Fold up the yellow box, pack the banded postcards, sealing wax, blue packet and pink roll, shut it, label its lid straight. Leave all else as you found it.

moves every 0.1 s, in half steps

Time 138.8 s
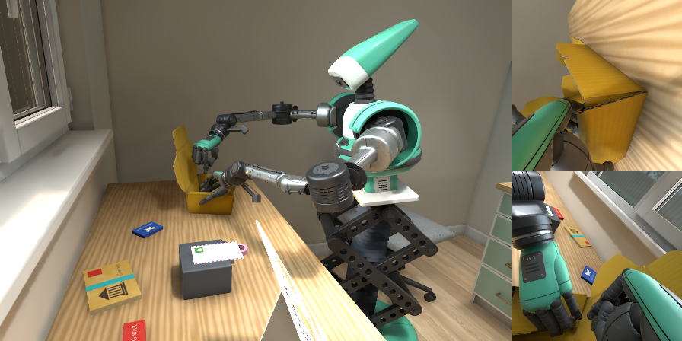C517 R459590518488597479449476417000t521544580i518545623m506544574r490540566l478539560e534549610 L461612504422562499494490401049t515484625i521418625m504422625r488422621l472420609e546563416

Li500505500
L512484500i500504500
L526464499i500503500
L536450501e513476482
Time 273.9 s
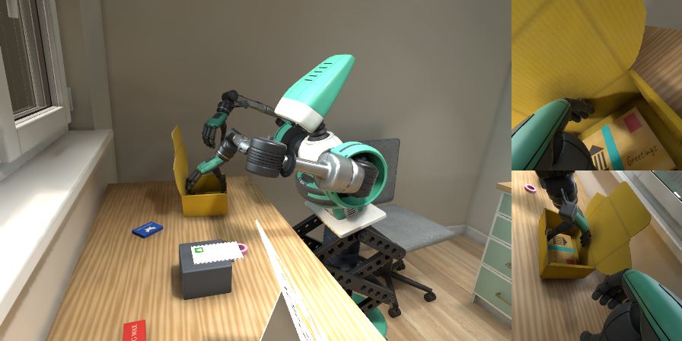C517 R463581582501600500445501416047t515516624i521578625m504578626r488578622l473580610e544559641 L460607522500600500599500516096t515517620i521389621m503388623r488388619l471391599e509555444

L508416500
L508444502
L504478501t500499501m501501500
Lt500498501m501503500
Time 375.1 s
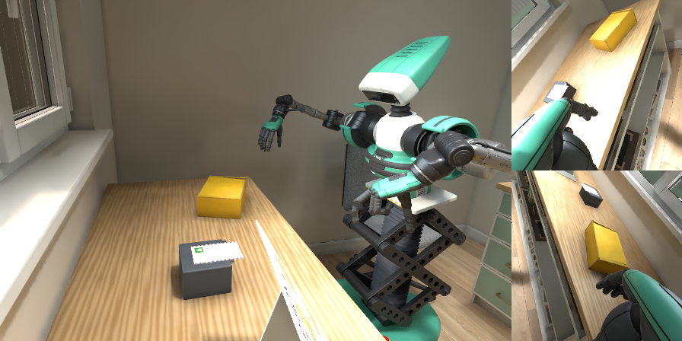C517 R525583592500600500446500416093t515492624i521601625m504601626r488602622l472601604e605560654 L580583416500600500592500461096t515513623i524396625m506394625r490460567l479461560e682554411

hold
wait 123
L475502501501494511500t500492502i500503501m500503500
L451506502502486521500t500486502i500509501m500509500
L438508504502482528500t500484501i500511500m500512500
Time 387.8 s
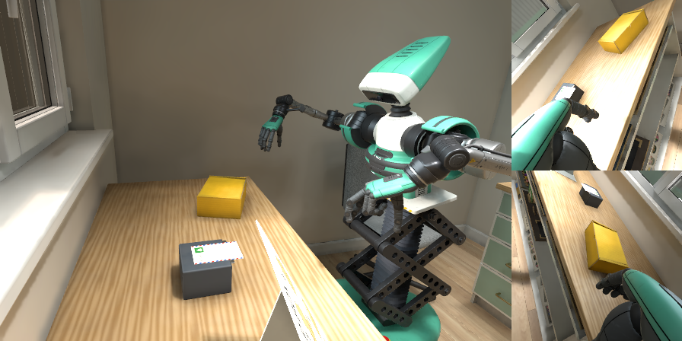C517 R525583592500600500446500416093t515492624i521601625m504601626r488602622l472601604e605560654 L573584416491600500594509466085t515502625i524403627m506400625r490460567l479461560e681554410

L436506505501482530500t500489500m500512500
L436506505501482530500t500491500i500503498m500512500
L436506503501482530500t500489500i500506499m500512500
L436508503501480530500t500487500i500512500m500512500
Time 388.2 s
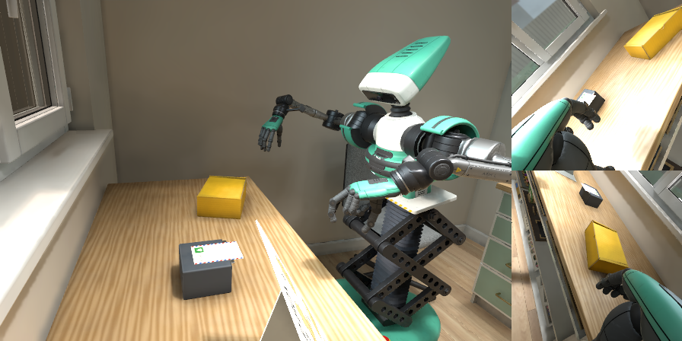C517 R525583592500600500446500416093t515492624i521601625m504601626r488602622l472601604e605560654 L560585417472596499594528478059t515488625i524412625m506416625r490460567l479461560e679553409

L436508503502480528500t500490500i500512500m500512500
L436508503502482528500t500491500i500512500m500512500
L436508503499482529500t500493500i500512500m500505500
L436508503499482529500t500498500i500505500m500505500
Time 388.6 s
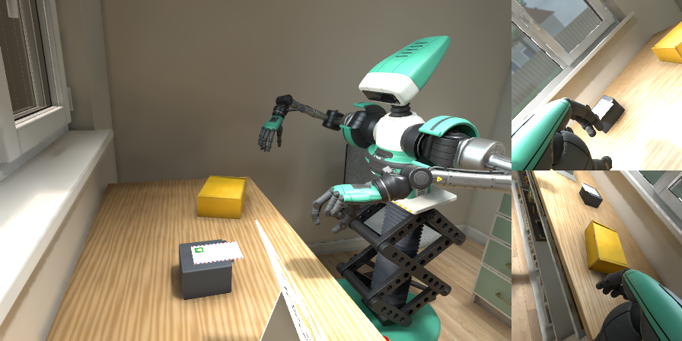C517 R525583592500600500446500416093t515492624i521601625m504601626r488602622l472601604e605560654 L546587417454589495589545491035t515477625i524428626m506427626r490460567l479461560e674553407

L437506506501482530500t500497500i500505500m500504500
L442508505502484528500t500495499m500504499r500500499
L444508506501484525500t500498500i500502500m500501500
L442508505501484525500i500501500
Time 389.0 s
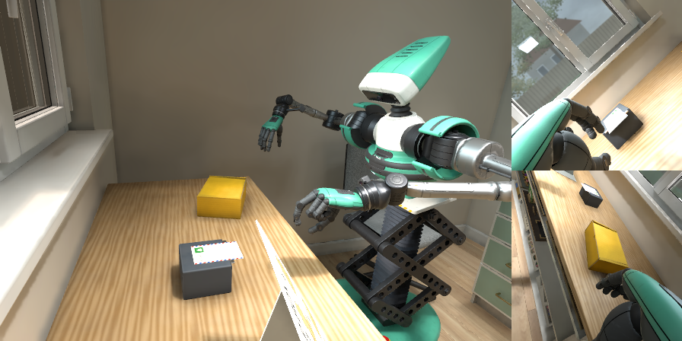C517 R525583592500600500446500416093t515492624i521601625m504601626r488602622l472601604e605560654 L533588418440580490580560501028t515474625i524431626m506431625r490460566l479461559e665554405

L437506506502482528500t500501500
L436508505501482530500
L433506506501482530500e426510494
L436508505501482530500e418512500
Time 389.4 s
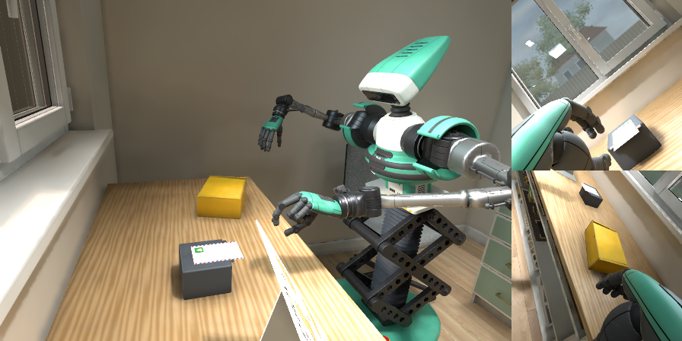C517 R525583592500600500446500416093t515492624i521601625m504601626r488602622l472601604e605560654 L520590419428567483566574511029t515475624i524431626m506431625r490460566l479461559e651556403

L436506505501482530500
L452506506501486523500
L475502505
hold
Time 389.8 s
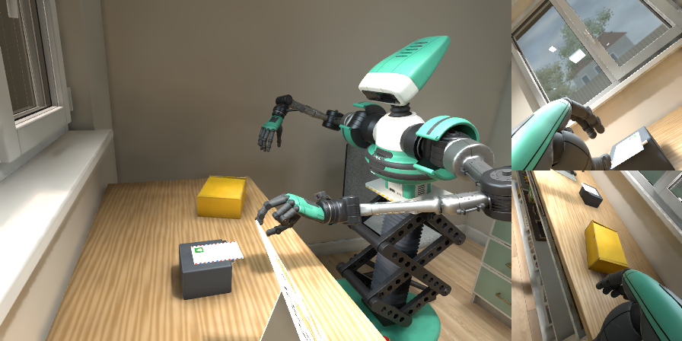C517 R525583592500600500446500416093t515492624i521601625m504601626r488602622l472601604e605560654 L511590419421557477555582516029t515475624i524431626m506431625r490460566l479461559e639559404

hold
hold
hold
L480538496500498500500
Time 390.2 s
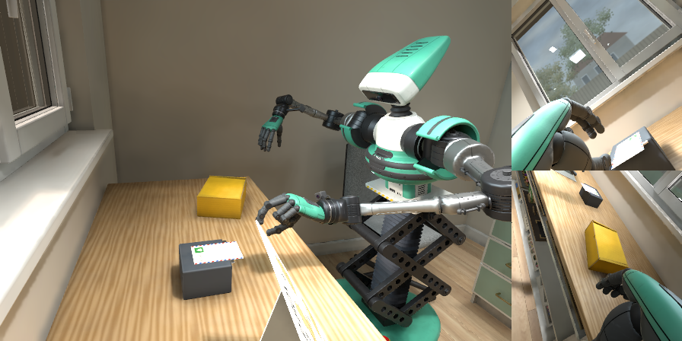C517 R525583592500600500446500416093t515492624i521601625m504601626r488602622l472601604e605560654 L511590419421557477555582516029t515475624i524431626m506431625r490460566l479461559e639559404

L459572489
L438576485500498500500
L429546480e430520522
L436520482
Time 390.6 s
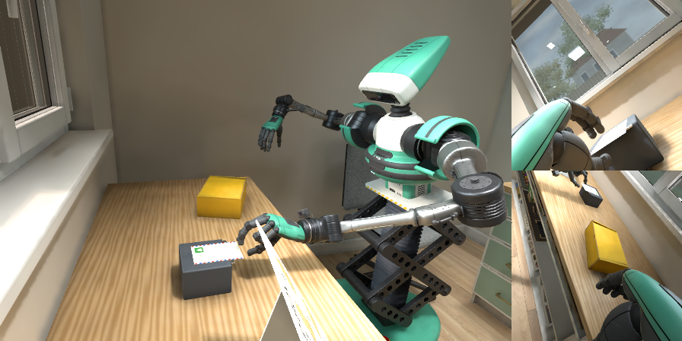C517 R525583592500600500446500416093t515492624i521601625m504601626r488602622l472601604e605560654 L498603416421557477555582517029t515475624i524431626m506431625r490460566l479461559e627565408

L454504486
L478498491
L492498498
hold
hold
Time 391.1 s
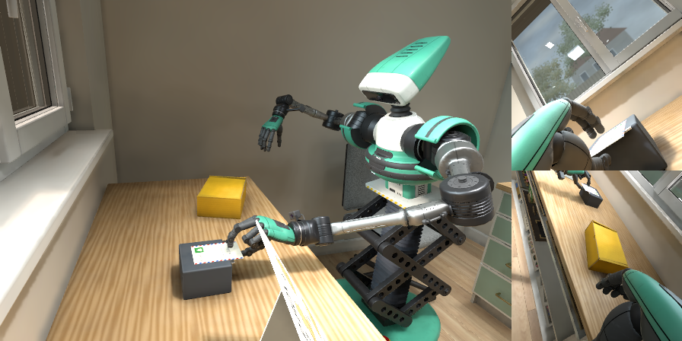C517 R525583592500600500446500416093t515492624i521601625m504601626r488602622l472601604e605560654 L494604414421557476555582517029t515475624i524431626m506431625r490460566l479461559e621565410

Lt500497500i500503500m500503500
Lt500495500i500505500m500505500
Lt500495500i500506500m500506500
Lt500495500i500506500m500506500
Lt500496500i500506500m500506500
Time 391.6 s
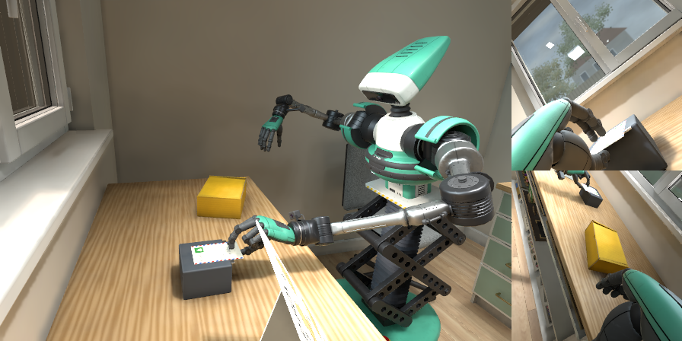C517 R525583592500600500446500416093t515492624i521601625m504601626r488602622l472601604e605560654 L494604414421557476554582517019t515470624i524437626m506436626r490460566l479461559e621565410

Lt500496500i500506500m500506500
Lt500496500i500506500m500506500
Lt500496500i500506500m500506500
Lt500495500i500506500m500506500
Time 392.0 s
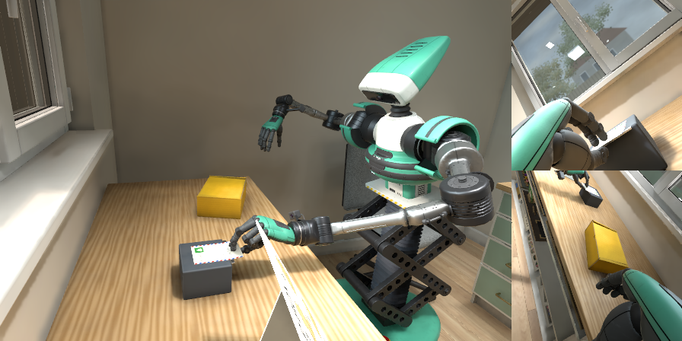C517 R525583592500600500446500416093t515492624i521601625m504601626r488602622l472601604e605560654 L494604414421557476554582517006t515465624i524444626m506444626r490460566l479461559e621565410

Lt500495500m500505500
Lt500499499m500501499
Lt500495498i499504498m500503498r500500499l500500499
Lt500494498r500500497l500500497
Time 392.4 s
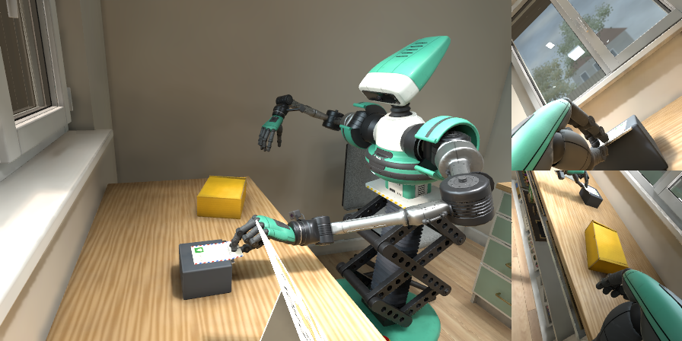C517 R525583592500600500446500416093t515492624i521601625m504601626r488602622l472601604e605560654 L494603414421557476554582517001t515463624i524448626m507447626r490460566l479461559e621565410

hold
Lr500500497l501499497
Lr500500497
Lm499503498l500499498
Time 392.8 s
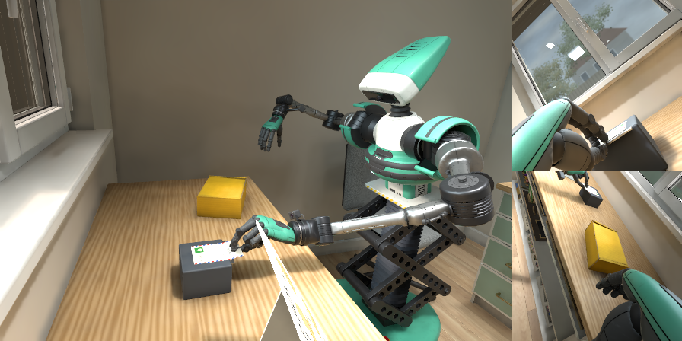C517 R525583592500600500446500416093t515492624i521601625m504601626r488602622l472601604e605560654 L494603414421557476554582517000t515462624i524447626m507447626r490460562l479460555e621565410

L500498500
L504484501r500499498l500500499
L508464500
L515438505
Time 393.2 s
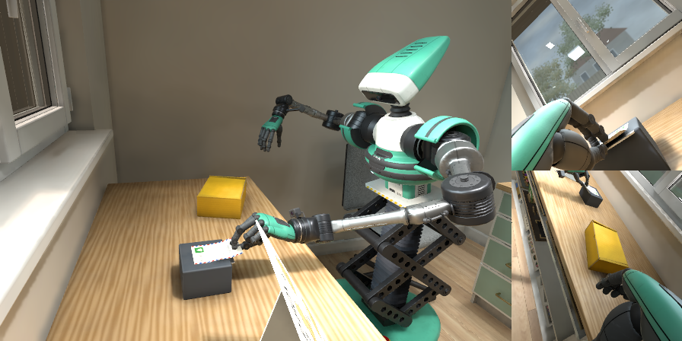C517 R525583592500600500446500416093t515492624i521601625m504601626r488602622l472601604e605560654 L494602414421557476554582517000t515461624i524448626m506448625r490459560l478460554e622564409

L519420508t501497499i499503499r499499499e528464485
L513416527500502500500e518462489
L505426552498504499500e506468495
L494452580501508498500e486482504
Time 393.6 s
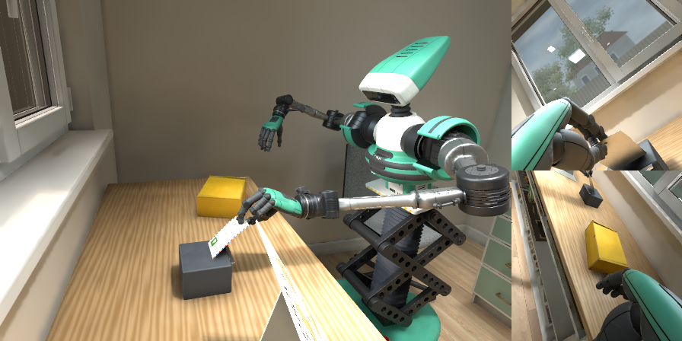C517 R525583592500600500446500416093t515492624i521601625m504601626r488602622l472601604e605560654 L497585420421557477555582516000t515461624i523449625m506448625r490459559l478460554e626558407

L486472598500510500500e469492511
L483490610500510500500e455498517
L483490610500510500500e449500522
L482490612500512500500e449498524
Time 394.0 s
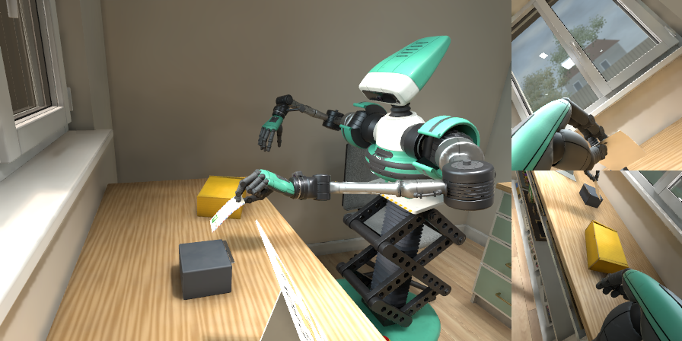C517 R525583592500600500446500416093t515492624i521601625m504601626r488602622l472601604e605560654 L494581441420557482556582512000t515461624i523449625m506448625r490459559l478460554e618557410

L483488610500512500500e447500528
L483490610500512500500e444500533
L483488610500510500500e445498535
L483490610500510500500e443500541
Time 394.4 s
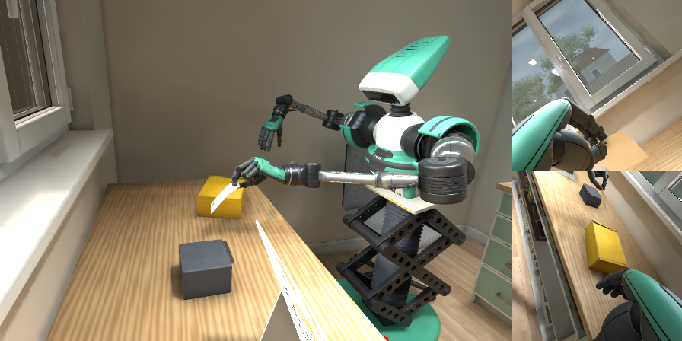C517 R525583592500600500446500416093t515492624i521601625m504601626r488602622l472601604e605560654 L490579464419558489557582508000t515461624i523449625m506448625r490459559l478460554e607556417

L483490610500512500500e445500544
L483490610500512500500e445500548
L483492608500512500500t501496499m500501500e446500552
L483490610499510502500e447500557
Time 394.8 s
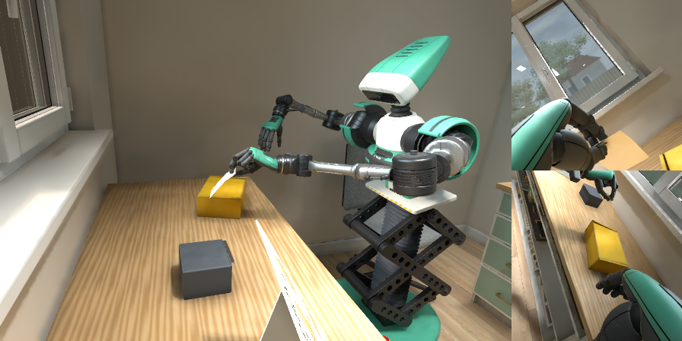C517 R525583592500600500446500416093t515492624i521601625m504601626r488602622l472601604e605560654 L487578484419558495558582504000t515461624i523449625m506448625r490459559l478460554e596556426

L483490608499510502500e449500562
L483490610500512500500e453502565
L483488610502512501500e456500568
L483494610502512501500e457502572
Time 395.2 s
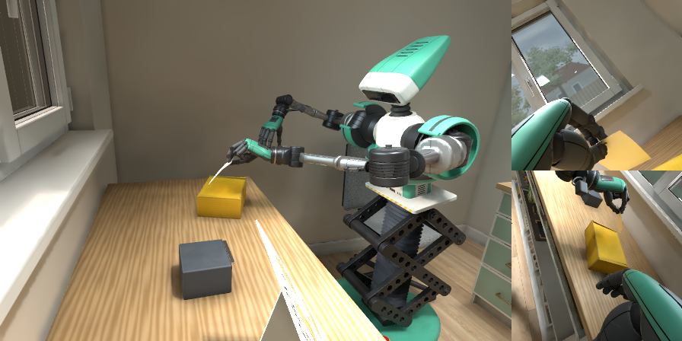C517 R525583592500600500446500416093t515492624i521601625m504601626r488602622l472601604e605560654 L483576509418557502557582499000t515461624i523449625m506448625r490459559l478460554e586556439

L483492602500510500500e464500570
L490494566
hold
L502498501
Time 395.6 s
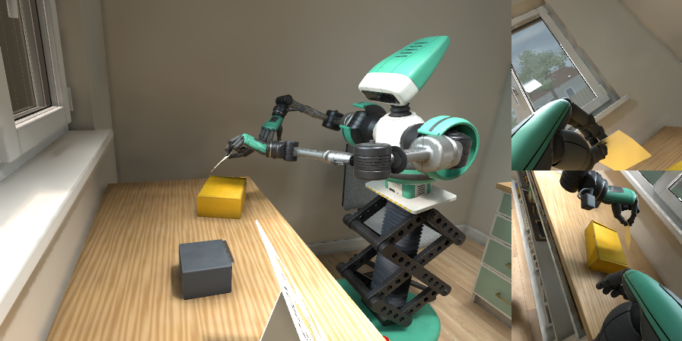C517 R525583592500600500446500416093t515492624i521601625m504601626r488602622l472601604e605560654 L481575524418558505558582496000t515461624i523449625m506448625r490459559l478460554e581556449

hold
hold
hold
L497510501500496500500
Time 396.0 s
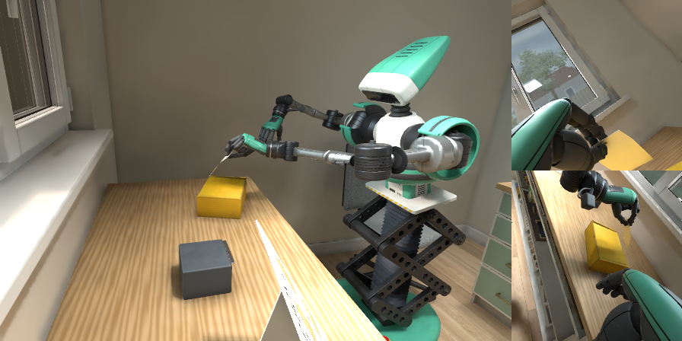C517 R525583592500600500446500416093t515492624i521601625m504601626r488602622l472601604e605560654 L481575523418558505557582496000t515461624i523449625m506448625r490459559l478460554e581556449

L494518500500492500500
L489524501500488500500
L491522501499488502500
L496514501
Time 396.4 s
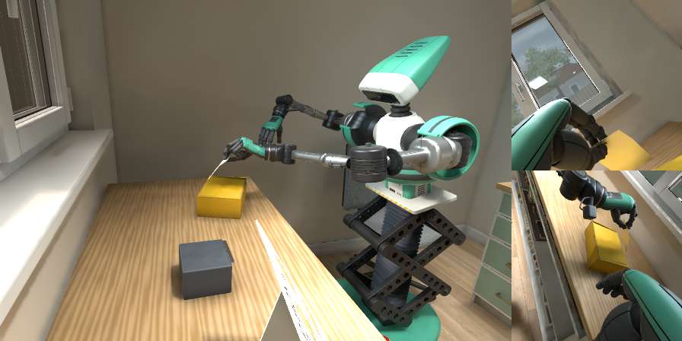C517 R525583592500600500446500416093t515492624i521601625m504601626r488602622l472601604e605560654 L479579523418557499557582500000t515461624i523449625m506448625r490459559l478460554e580560453

hold
hold
hold
L500500500
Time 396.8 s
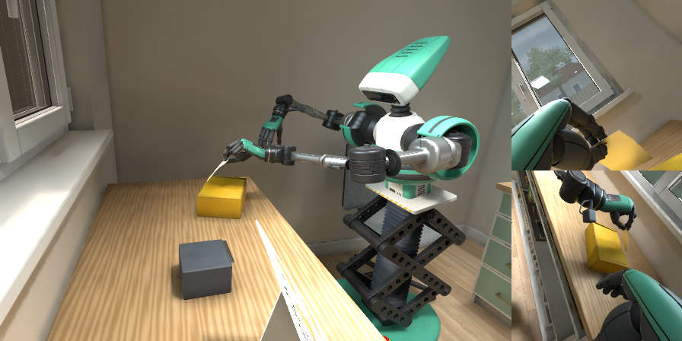C517 R525583592500600500446500416093t515492624i521601625m504601626r488602622l472601604e605560654 L479580523418557499557582501000t515461624i523449625m506448625r490459559l478460554e580560454

Lt499496498i500501499
R483498482t500506500i500494500m500495500r500494500l500498501 L503508499
R452498452t500511500i500489500m500490500r500489500l500493503 L507524498
R428498428t500511500i500489500m500489500r500488500l500493503 L511538497e503512499
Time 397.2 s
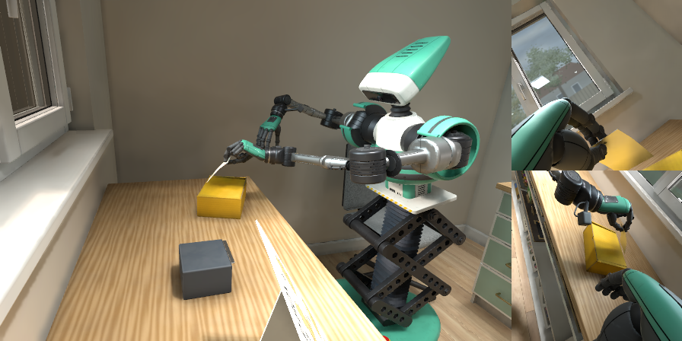C517 R521583588500600500446500416081t515498625i521594626m504595626r488596622l472598605e600557653 L480581523418557499557582501000t515461623i524449625m506448625r490459559l478460554e580561454

R419498418t500511500i500489500m500489500r500488500l500494503 L511540497
R417496418t500512500i500489500m500488500r500488500l500492502 L515534498
R419496418499502502500t500512500i500489500m500488500r500488500l500488502 L519532500
R419496418t500510500i500489500m500488500r500489500l500485501 L521534500
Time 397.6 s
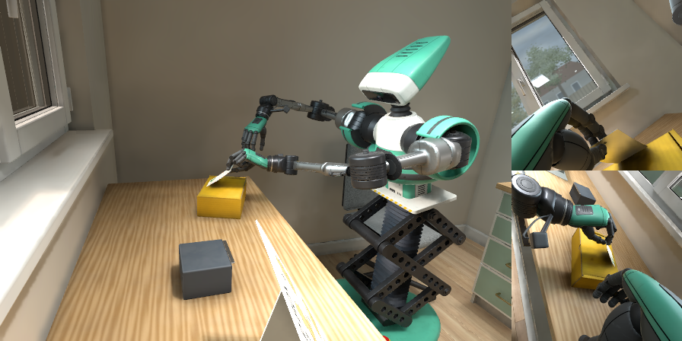C517 R504582572501600500446500416052t515513625i521580626m504580626r488580622l472586609e580547645 L482589523418557499557582501000t515461623i524449625m506448625r490459559l478460554e581564453

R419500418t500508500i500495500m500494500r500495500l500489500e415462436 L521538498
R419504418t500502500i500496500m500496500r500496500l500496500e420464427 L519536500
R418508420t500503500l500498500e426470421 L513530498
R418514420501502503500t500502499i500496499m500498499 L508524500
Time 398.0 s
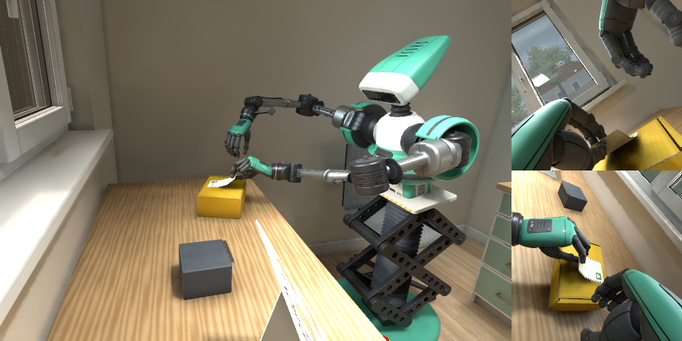C517 R488583556501600500446500416039t515519625i521573626m504573626r488573622l472577609e563540630 L486596523418557499557582501000t515461623i524449625m506448625r490459559l478460554e582568452

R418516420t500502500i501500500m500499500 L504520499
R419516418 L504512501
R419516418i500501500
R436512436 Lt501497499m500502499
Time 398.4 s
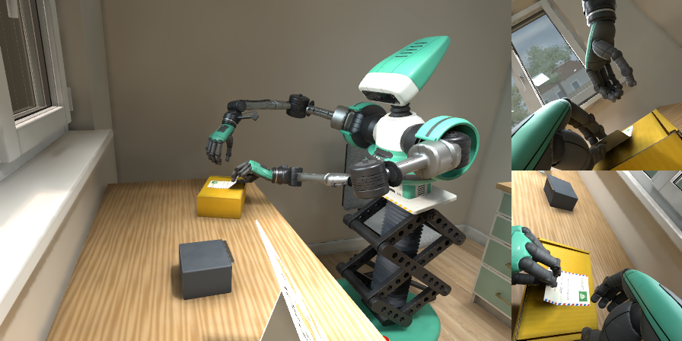C517 R473586541501600500445501416036t515521625i521573626m504572626r488573622l472575609e550540610 L487599522418557498557582501000t515461623i524449625m506448625r490459559l478460554e582570452

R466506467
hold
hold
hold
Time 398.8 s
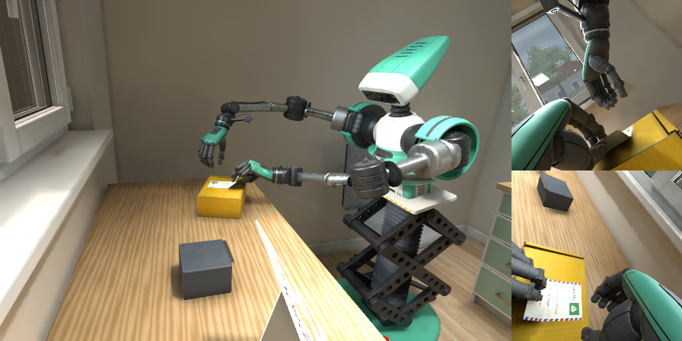C517 R467588535500600500445500416036t515521625i521572625m504572626r488573622l472575609e548541603 L487599522418557498557582501000t515461623i524449625m506448625r490459559l478460554e582570452

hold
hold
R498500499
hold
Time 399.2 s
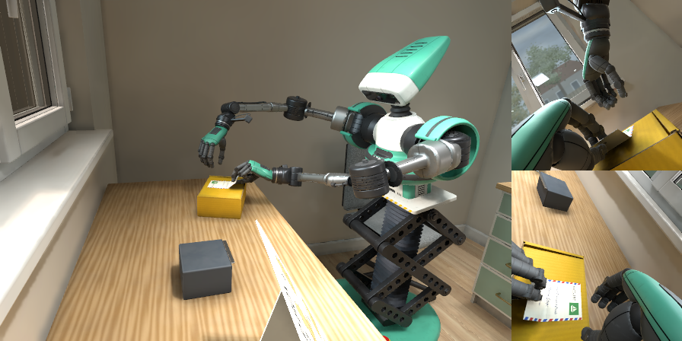C517 R467588535500600500445500417036t515521625i521572625m504572626r488573622l472575609e548541603 L487599523418557499557582501000t515461623i524449625m506448625r490459559l478460554e582570452

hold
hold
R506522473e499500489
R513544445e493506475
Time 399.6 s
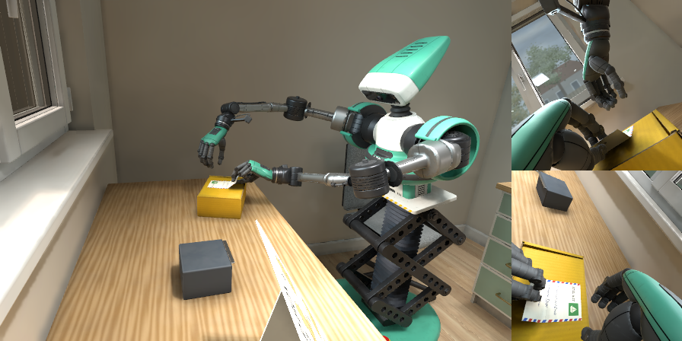C517 R467588535500600500445500417036t515521625i521572625m504572626r488573622l472575609e547541602 L487599523418557499557582501000t515461623i524449625m506448625r490459559l478460554e582570452

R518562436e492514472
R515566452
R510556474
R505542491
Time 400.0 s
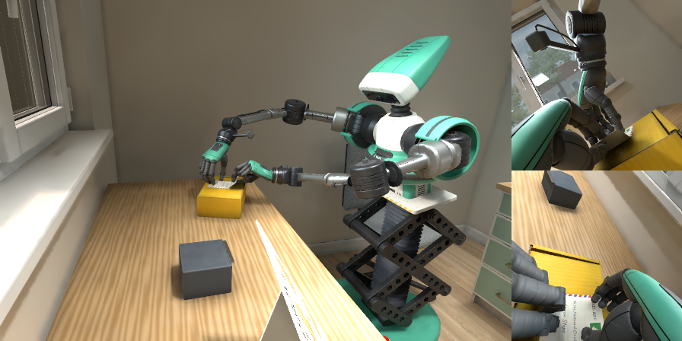C517 R470602523500600500445500416036t515521625i521572625m504572626r488573622l472575609e546545598 L487599522418557499557582501000t515461623i524449625m506448625r490459559l478460554e582570452

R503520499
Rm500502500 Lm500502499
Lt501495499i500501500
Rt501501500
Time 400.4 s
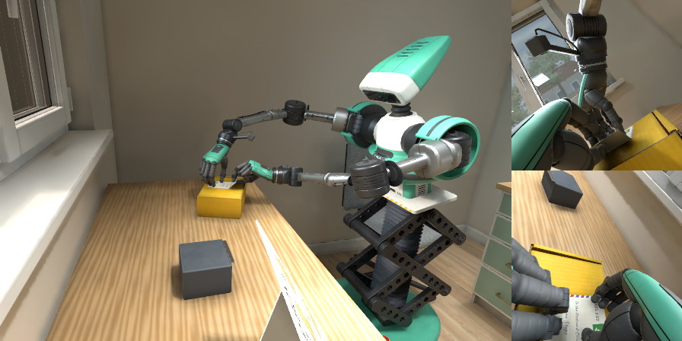C517 R470602523500600500445500417037t514520624i521572625m504572625r488573622l472575609e546545597 L487599523418557499557582501000t515462624i524449625m506448625r490459559l478460554e582570453

Lt501497499
Lt500499500i500501500m500501500
R499518502 Lt500501500i500499500m500499500
Rm500502501 Lt500502500m500498500
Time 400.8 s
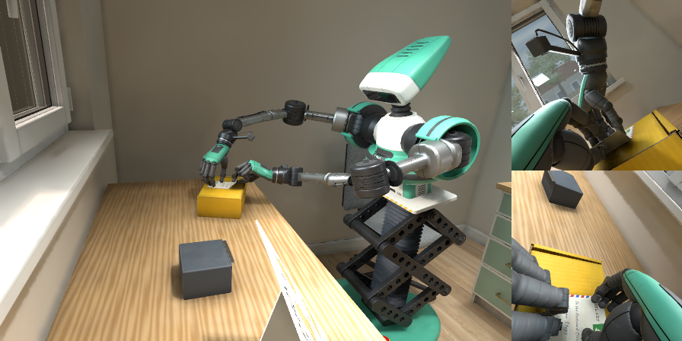C517 R470602523500600500445500417037t514520624i521572625m504572625r488573622l472575609e546546597 L487599523418557499557582501000t515462624i524449625m506448625r490459559l478460554e582570452

Rt502502500i501501501 Li500497500m500497500
Lt500502500i500497500m500497500
Lt500505500i500492500m500493500r500500501l500500501
Lt500507500i500492500m500493500r500500503l500501502
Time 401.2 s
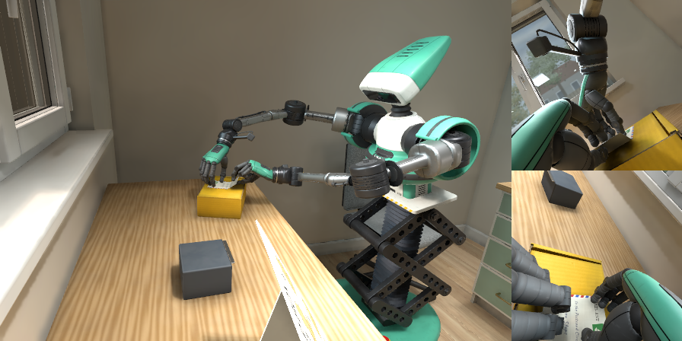C517 R470602523500600500445500417037t515520624i521572626m504572625r488573622l472575609e546546597 L487599523418557499557582501005t515465624i524446625m506445625r490459559l478460554e582570452

Rm499503501 Lt500507499r500500504l501502503
Ll501501503
Rt502503500i500502500 Lt500503500m500499500r500500502
Lr500500502l500500502
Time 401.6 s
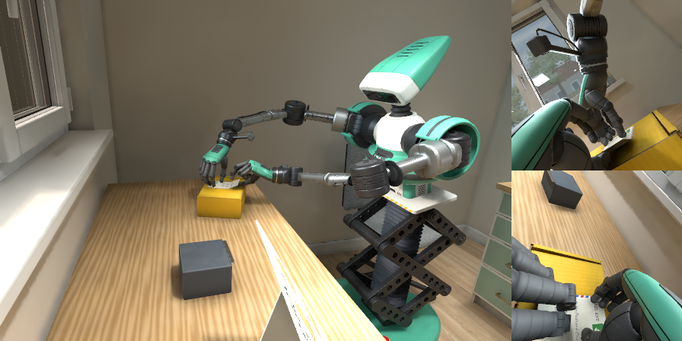C517 R470602523499600500445499417037t515520624i521572626m504572625r488573622l472575609e546546598 L487599523418557499557582501020t515473624i524439625m506438625r490459563l479461558e582570452

L501500498t500500501r500500502
L507502498t501499500e500494494
Rm500502501 L515502498t501498500r500501501e501494490
Ri500502500 L525502499t500498500r500501501e504496487
